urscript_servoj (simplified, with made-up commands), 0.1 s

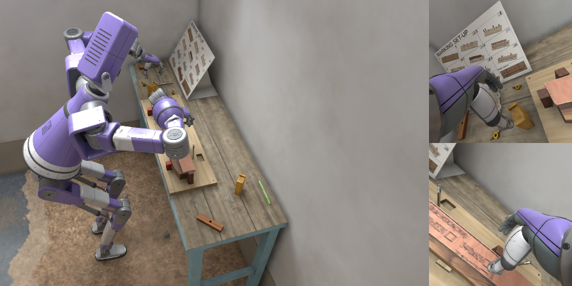R joints 132 37 -95 133 61 -87 90, 444 -48 929, -3 -3 -100, 99 12 -3, 71, tips 15 4 124, 23 90 125, 6 90 125, -10 40 66. L joints 116 102 -80 134 64 -67 53, 411 384 928, 1 0 -100, -97 -25 -1, 70, tips 15 -5 124, 23 -90 126, 7 -90 125, -10 -41 66. Torso joints 340. Base. Camera 109 -1254 2107, 28 64 -72, 94 -33 7
right: servoj([2.3087, 0.6497, -1.6584, 2.3205, 1.0641, -1.5100, 1.5745])
right: rq_move(66)
right: set_thumb([0.015, 0.004, 0.124])
right: set_index([0.023, 0.090, 0.125])
right: set_middle([0.006, 0.090, 0.125])
right: set_ring([-0.010, 0.040, 0.066])
left: servoj([2.0219, 1.7727, -1.3993, 2.3415, 1.1250, -1.1677, 0.9255])
left: rq_move(70)
left: set_thumb([0.015, -0.005, 0.124])
left: set_index([0.023, -0.090, 0.126])
left: set_middle([0.007, -0.090, 0.125])
left: set_ring([-0.010, -0.041, 0.066])
set_torso([0.340])
set_base([0.000, 0.000, 0.0000])

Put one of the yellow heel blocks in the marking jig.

right: servoj([2.3020, 0.8678, -1.6393, 2.2841, 1.0982, -1.3372, 1.2496])
right: rq_move(67)
right: set_index([0.023, 0.089, 0.125])
left: servoj([1.9971, 1.7817, -1.4232, 2.4059, 1.0419, -1.1954, 1.0640])
left: rq_move(69)
left: set_ring([-0.010, -0.040, 0.065])
